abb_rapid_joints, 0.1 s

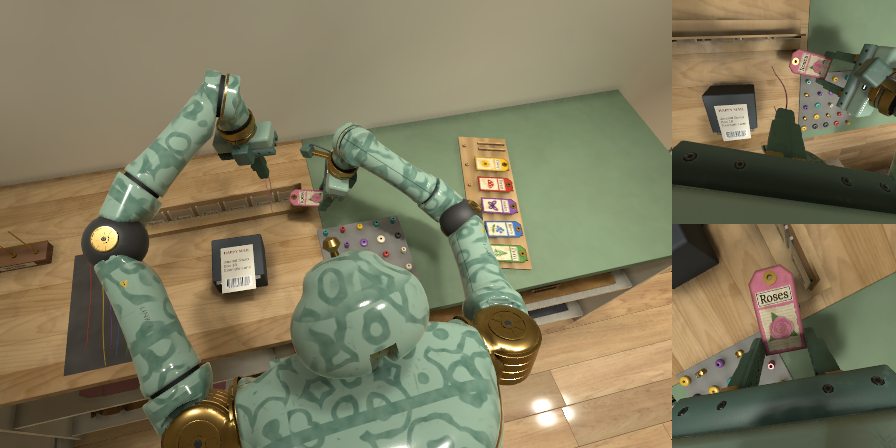R joints 83 20 -53 89 114 -124 29, 583 -61 106, 9 30 -95, 95 -30 -1, 49. L joints 126 19 -90 69 -103 119 -4, 574 73 263, -7 -21 -98, -29 -93 22, 0. Torso joints 205. Base. Camera 20 85 964, 48 -15 -86, -27 -96 2
T_ROB_R: MoveAbsJ [82.6,19.9,-52.9,88.7,114.3,-123.6,28.5], vmax, fine, tool0;
T_ROB_R: g_MoveTo 48.7;
T_ROB_L: MoveAbsJ [125.7,19.4,-89.8,69.4,-103.3,118.7,-3.9], vmax, fine, tool0;
T_ROB_L: g_MoveTo 0.0;
Set_torso [204.8];
Set_base [0.0,0.0,0.0];

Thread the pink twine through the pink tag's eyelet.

T_ROB_R: g_MoveTo 40.0;
